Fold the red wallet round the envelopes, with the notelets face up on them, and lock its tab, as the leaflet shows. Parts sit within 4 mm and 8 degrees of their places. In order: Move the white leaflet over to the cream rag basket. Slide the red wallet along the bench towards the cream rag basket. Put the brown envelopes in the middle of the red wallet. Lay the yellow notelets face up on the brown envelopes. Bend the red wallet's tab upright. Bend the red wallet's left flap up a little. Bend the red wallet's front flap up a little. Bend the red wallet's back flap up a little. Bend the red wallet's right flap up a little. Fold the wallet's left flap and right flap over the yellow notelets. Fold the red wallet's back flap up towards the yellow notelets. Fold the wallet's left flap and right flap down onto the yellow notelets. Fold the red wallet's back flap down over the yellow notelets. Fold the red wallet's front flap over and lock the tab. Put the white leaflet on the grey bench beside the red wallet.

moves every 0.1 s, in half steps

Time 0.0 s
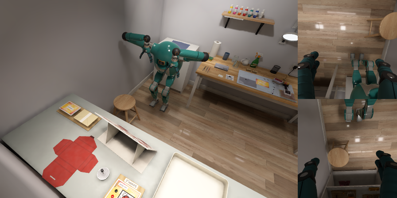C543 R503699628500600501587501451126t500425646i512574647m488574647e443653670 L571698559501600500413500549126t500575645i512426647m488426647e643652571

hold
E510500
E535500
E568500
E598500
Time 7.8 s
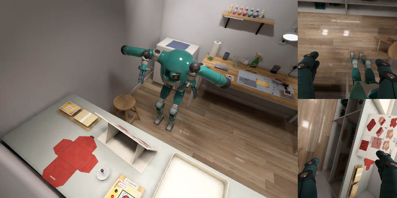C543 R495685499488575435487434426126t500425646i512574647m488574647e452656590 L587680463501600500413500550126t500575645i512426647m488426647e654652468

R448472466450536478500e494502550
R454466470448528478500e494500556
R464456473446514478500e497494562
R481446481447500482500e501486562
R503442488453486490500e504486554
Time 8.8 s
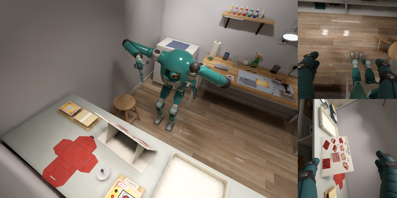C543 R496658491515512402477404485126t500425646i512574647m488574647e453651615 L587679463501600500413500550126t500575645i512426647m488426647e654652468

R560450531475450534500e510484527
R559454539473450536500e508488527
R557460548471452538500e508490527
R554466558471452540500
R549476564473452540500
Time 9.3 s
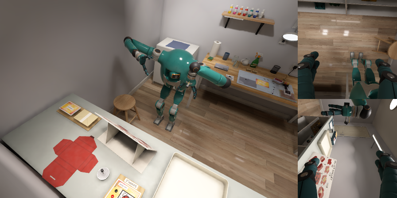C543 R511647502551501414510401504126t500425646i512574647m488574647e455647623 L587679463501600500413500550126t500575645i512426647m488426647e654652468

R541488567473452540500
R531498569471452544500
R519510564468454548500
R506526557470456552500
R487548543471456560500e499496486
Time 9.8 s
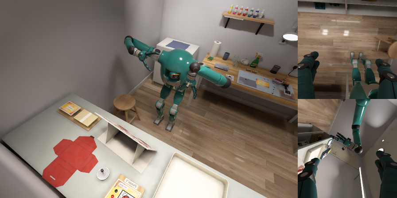C543 R519647521583512445541420544126t500425646i512574647m488574647e457646626 L587679463501600500413500550126t500575645i512426647m488426647e654652468

R464568523473458568500e494494471
R444578502477464570500
R431582487485472567500
R422580476491478562500
R416576472494480558500
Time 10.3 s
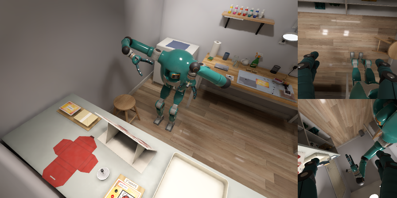C543 R504668522577553465558462572126t500425646i512574647m488574647e454646616 L587679463501600500413501550126t500575645i512426647m488426647e654652468

R414572471496482556500
R412568473500486552500
R410562475502488548500
R411556477504488546500e495508456
R413550481507490543500e495512458
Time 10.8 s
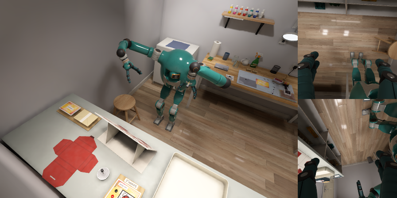C543 R479687516550583475557490581126t500425646i512574647m488574647e453647604 L587679463501600500413501550126t500575645i512426647m488426647e654652468

R417544486509492539500e497512462
R423538490511492537500e499510464
R428532493511494535500e501506466
R434526495512496531500e500508470
R440522497512496527500
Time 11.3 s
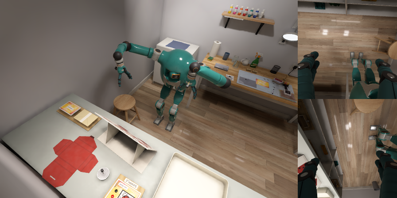C543 R458697514522597487553499585126t500425646i512574647m488574647e453650595 L587680463501600500413501550126t500575645i512426647m488426647e654652468

R446518500510496523500
R452518502511496519500
R460512501509498517500
R466508501509498515500e501508484
R472506502507500513500e499512484
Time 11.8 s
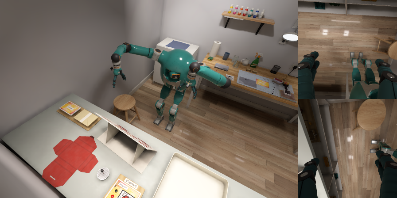C543 R445700514505600497550500587126t500425646i512574647m488574647e453651589 L587680463501600500413501550126t500575645i512426647m488426647e654652468

R480508502505500508500
R486504503504500506500
R492502503
R496500500502500502500
hold
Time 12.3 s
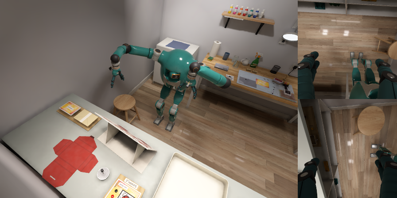C543 R441701515500600500550500587126t500425646i512574647m488574647e453652588 L587679463501600500413501550126t500575645i512426647m488426647e654652468

hold
hold
L488496505500492500500t500492500i500508500m500508500e492486501
L473494508500480500500t500488500i500512500m500512500e482478501
L453488514500464500500t500489500i500512500m500512500e468464502
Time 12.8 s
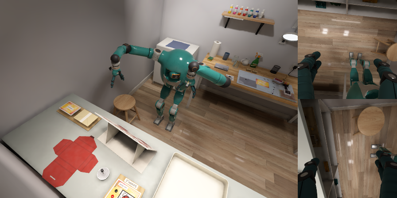C543 R441701514500600500550500587126t500425646i512574647m488574647e453652588 L584679464501600500410501544118t500568646i512433647m488433647e652650468

L436484521500452500500t500491500i500511500m500511500e450454502
L424478526500442500500t500493500i500511500m500511500e439442507
L420480528500438500500t500494500i500511500m500511500e435444511
L418480526500438502500t500494500i500511500m500511500e429456511
L418478526500438502500t500494500i500509500m500509500
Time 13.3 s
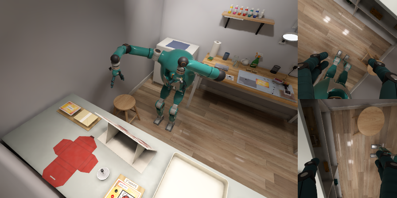C543 R441701515500600500550500587126t500425646i512574647m488574647e453652587 L565674470501600500400501494090t500557646i512449647m488449647e635637470

L418478526500436500500t500493500i500504500m500504500
L418480526500436500500t500492500i500504500m500504500
L418480526500436502500t500499500i500501500m500501500
L420480526500438502500t500497500i500507500m500507500
L424480526500440500500t500499500i500501500m500501500
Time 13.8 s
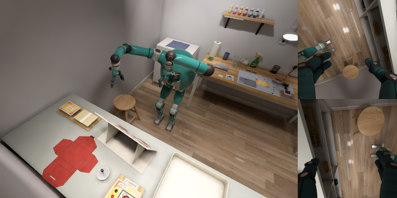C543 R441701515500600500550500587126t500425646i512574647m488574647e453652588 L543668477500600500420500439078t500550646i512455647m488455647e614630475

L430482525500446500500t500495500
L446486518500458502500t500492499i500504499m500504499
L465492509500472502500t500498500i500499500m500499500
L484496503t500497500i500502500m500502500
Lt500502500i500497500m500497500
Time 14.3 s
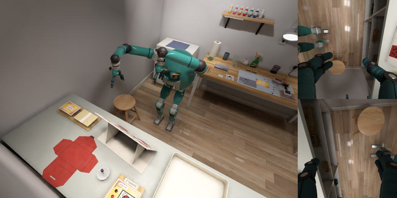C543 R441701515500600500550500587126t500425646i512574647m488574647e453652588 L530665481500600500445500417070t500545646i512458647m488458647e601628481

L500500500500500500500
hold
hold
B504500500
B511500500
B520500500
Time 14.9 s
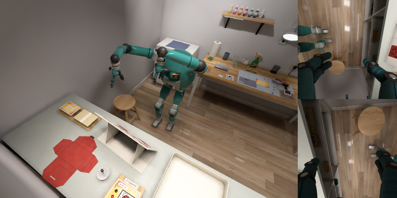C543 R441701513500600500550500587126t500425646i512574647m488574647e452652586 L529665480500600500445500417073t500546646i512456646m488456646e601628480

L496502496500500500500 B529500500
B537500500
B544500501
B551500501
B556500501
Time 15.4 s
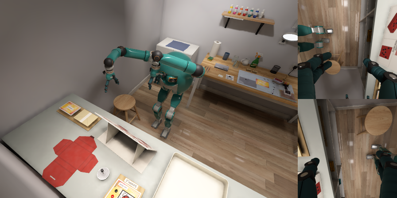C543 R430701495500600500550500587126t500425646i512574647m488574647e442652568 L519665462500600500445500416073t500546646i512456646m488456646e590627462

B561499500
L500502498 B565499500
B568500500
B570500501
B572500501
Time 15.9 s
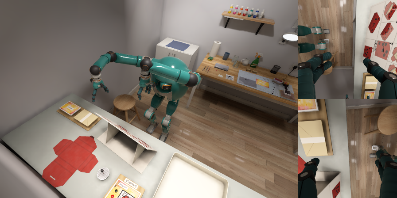C543 R413701464500600500550500587126t500425646i512574647m488574647e424652537 L502665431500600500445500416073t500546646i512456646m488456646e573627432

B572500501
B571500500
B569500500
B565500501
B562500501
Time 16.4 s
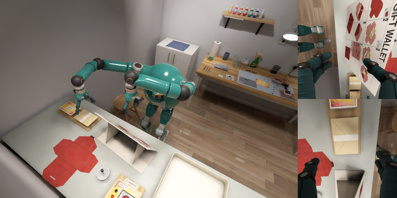C543 R394701431500600500549500587126t500425646i512574647m488574647e406652504 L483665398500600500445500416073t500546646i512456646m488456646e555628399

B557500501
B551500500
B545500500
B538500500
B530500500
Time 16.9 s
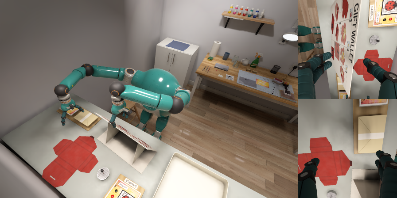C543 R381702408500600500549500587126t500425646i512574647m488574647e392652481 L470665375500600500445500416073t500546646i512456646m488456646e542628376

B522500500
B514500500
hold
hold
hold
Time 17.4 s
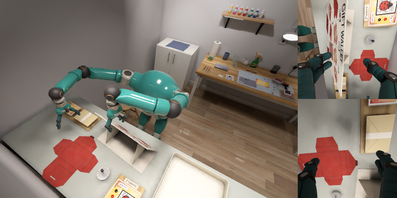C543 R378701402500600500549500587126t500425646i512574647m488574647e389652475 L467665369500600500445500416073t500546646i512456646m488456646e538628370

L502504500502500498500t500492500i500509500m500509500 B501500500
L500510496506500497500t500488500i500512500m500512500
L501516492511502493500t500488500i500512500m500512500
L504520494515502489500t500488500i500512500m500512500e486510501
L506522497517502487500t500497500i500502500m500502500e484506505
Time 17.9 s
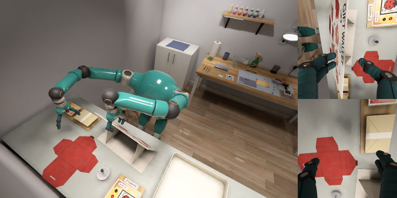C543 R378701402500600500549500587126t500425646i512574647m488574647e389652475 L467668369505600508445509417048t500533646i512468647m488468647e536630370

L504522494517502489500t500492498i500507499m500507499e484510503
L504526494515502489500t500498500i500501500m500501500e484516501
L504526496513500491500t500492498i500506499m500506499e488514499
L508524503509500493500t500499501i500501501m500501501e496508498
L509524509506500497500t500496500i500504500m500504500e506502495
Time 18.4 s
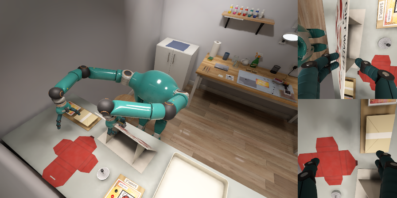C543 R378701402500600500549500587126t500425646i512574647m488574647e389652475 L469674368514597520446524420035t500526645i512474646m488474646e533632370

L509528511t500502501i500500501m500500501
L509526511
L509526513i500499500m500499500
L507522513
L505516510
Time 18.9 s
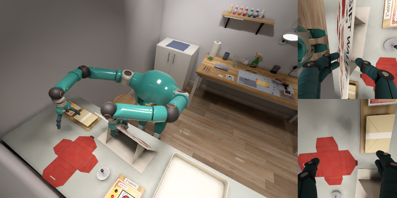C543 R378701402500600500549500587126t500425646i512574647m488574647e389652475 L472681372514597521446526420036t500527645i512474647m488474647e537634367

L503512506
hold
hold
L500500500
Lt500495500i500505500m500505500
hold
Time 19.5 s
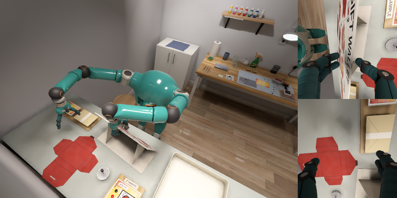C543 R378701402500600500549500587126t500425646i512574647m488574647e389652475 L472683372514597521446526420035t500527645i512474647m488474647e538634367

Lt500495500i500505500m500505500
Lt500495500i500505500m500505500
Lt500495500i500505500m500505500
Lt500495500i500505500m500505500
Lt500495500i500505500m500505500
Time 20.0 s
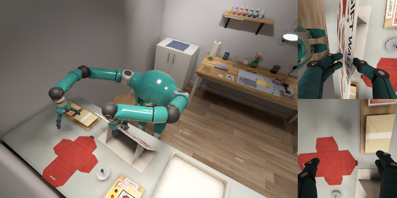C543 R378701402500600500549500587126t500425646i512574647m488574647e389652475 L472683372514597522446526420019t500519645i512482647m488482647e538634367

Lt500495500i500505500m500505500
Lt500495500i500505500m500505500
Lt500495500i500505500m500505500
Lt500495500i500505500m500505500
Lt500495500i500505500m500505500
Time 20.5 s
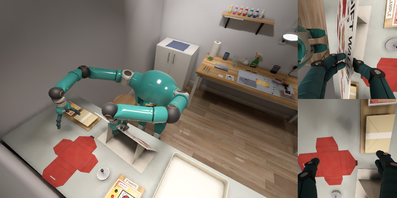C543 R378701402500600500549500587126t500425646i512574647m488574647e389652475 L472683372514597522446526420006t500512646i512489647m488489647e538634367

Lt500499500i500505500m500505500
Lt500501500i500505500m500505500
Lt500496498i500502499m500502499
Lt500488495i500506497m500506497
Lt500482491i500510494m500510494
Lt500482491i500511494m500511494
Li500512494m500512494
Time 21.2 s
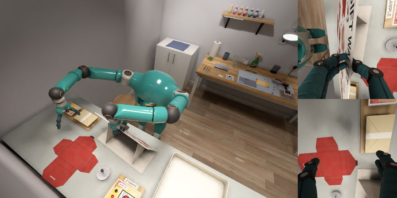C543 R378701402500600500549500587126t500425646i512574647m488574647e389652475 L472683372514597522446526420000t500509645i512493646m488493646e537634367

L504498504498500500500
L507494509496500502500
L507494509496500504500
L503496506
hold
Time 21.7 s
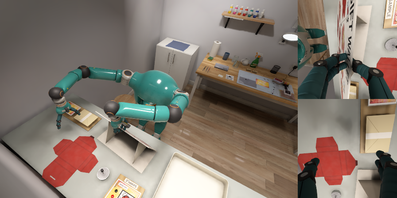C543 R378701402500600500549500587126t500425646i512574647m488574647e389652475 L473682374513597519445523420000t500509645i512493646m488493646e540633366

hold
R500498500 L500502500
R500490500e498504500 L500504500e500494502
R500478500e498504498 L500504498e500488502
R500470502498500500500e500498498 Le500482504
R500466500e504488498 Le500478506
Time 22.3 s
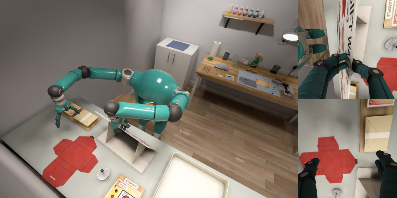C543 R378697402500600499549501587126t500425646i512574647m488574647e389652475 L473682374513597519445523420000t500509645i512493646m488493646e540630367

R500470502e506486497 L500502500e499478508
R502474500e506486495 L500500500e499478508
R500490500502500500500e506496495 L500498500e499484508
R500504500e503508492
R500504498e500508494
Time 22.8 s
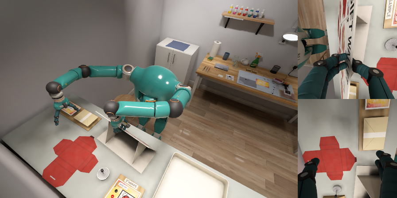C543 R378691402500600499549501587126t500425646i512574647m488574647e391650474 L473682374513597519445523420000t500509645i512493646m488493646e540626369

R500506500502500500500 L500502500
hold
hold
L505492508496500502500
L511488517492500505500
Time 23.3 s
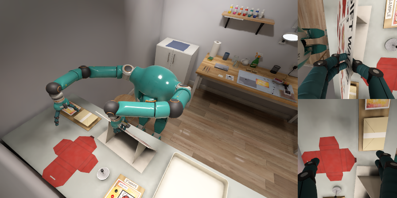C543 R378692402500600500549500587126t500425646i512574647m488574647e391651473 L473682374513597519445523419000t500509645i512493646m488493646e540626369

L520480530487500509500
L529474541483500513500
L534470547479500514500
L536464545479500512500
L533454533485500509500
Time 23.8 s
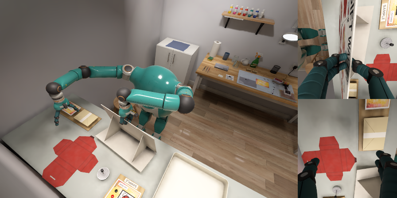C543 R378692402500600500549500587126t500425646i512574647m488574647e391651473 L481675384502600503444504417000t500508645i512493646m488493646e553616370

L529446518491500507500
L528440504496500504500
L529436490
L538436481500496500500
L548442474500494500500e550482508
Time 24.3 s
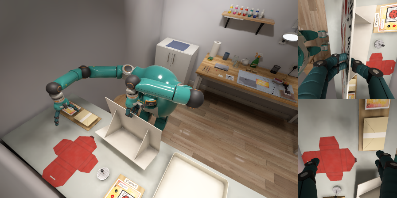C543 R378692402500600500549500587126t500425646i512574647m488574647e391651473 L489660384499600498445498417000t500508645i512493646m488493646e562610372

L561454465500490500500e562488505
L572464458500486500500e570498502
L582476451500482500500e578506500
L589486447500478500500e580512501
L591492445500476500500e584518503
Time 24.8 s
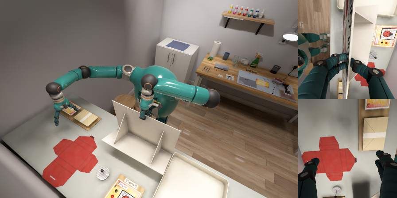C543 R378692402500600500549500587126t500425646i512574647m488574647e390651473 L509652373499600498457498410000t500508645i512493646m488493646e582610372

L593498443500474498500e582522507
L593500443500472498500e578526508
L593496443498472500500e575524514
L593498443498472500500e569524516
L595500444500472500500e565526517
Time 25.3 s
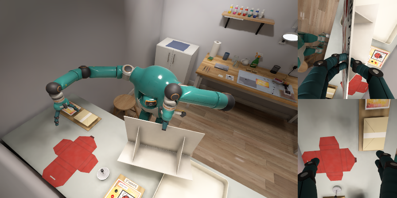C543 R378692402500600500549500587126t500425646i512574647m488574647e390651473 L534652358499600498481498402000t500508645i512493646m488493646e603616375

L595498444500474500500
L593498443500474500500
L587498447500476498500
L580498450498478498500
L572500456498482500500
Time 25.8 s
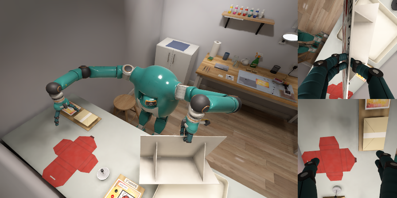C543 R378692402500600500549500587126t500425646i512574647m488574647e391651473 L558652343500600498504498400000t500508645i512493646m488493646e616623380

L565500461498486500500
L559500465500488500500
L553500468500490500500
L549502470498490498500
L542500473498492498500
